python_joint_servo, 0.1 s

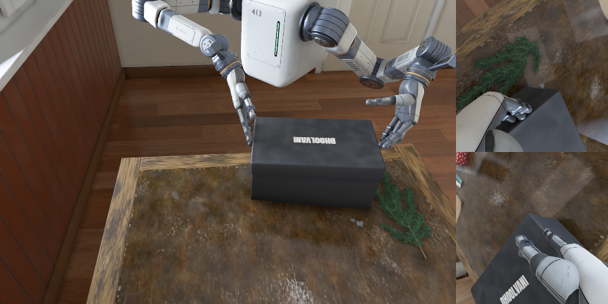R joints 97 22 -103 120 73 -27 155, 301 182 218, -39 91 -16, 59 11 -80, 49, tips 68 88 87, 35 146 93, 6 157 98, -23 148 93, -50 124 82. L joints -45 16 98 129 97 -99 97, 173 414 202, 82 -49 -30, -5 -58 81, 96, tips 15 12 123, 21 -106 124, 5 -103 126, -12 -107 121, -28 -104 102. Torso joints 499. Camera 960 618 732, -57 -51 -65, -66 75 0
right.servo_j([1.701, 0.376, -1.792, 2.086, 1.282, -0.478, 2.712])
right.gripper.move(0.049)
right.move_thumb(0.068, 0.088, 0.087)
right.move_index(0.035, 0.146, 0.093)
right.move_middle(0.006, 0.157, 0.098)
right.move_ring(-0.023, 0.148, 0.093)
right.move_little(-0.050, 0.124, 0.082)
left.servo_j([-0.792, 0.284, 1.715, 2.258, 1.688, -1.728, 1.690])
left.gripper.move(0.096)
left.move_thumb(0.015, 0.012, 0.123)
left.move_index(0.021, -0.106, 0.124)
left.move_middle(0.005, -0.103, 0.126)
left.move_ring(-0.012, -0.107, 0.121)
left.move_little(-0.028, -0.104, 0.102)
torso.move(0.499)

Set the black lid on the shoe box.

right.servo_j([1.683, 0.349, -1.802, 2.058, 1.322, -0.445, 2.666])
right.gripper.move(0.046)
right.move_thumb(0.069, 0.088, 0.087)
right.move_middle(0.006, 0.152, 0.106)
right.move_ring(-0.022, 0.143, 0.099)
left.servo_j([-0.778, 0.276, 1.665, 2.231, 1.683, -1.725, 1.672])
left.move_middle(0.003, -0.097, 0.127)
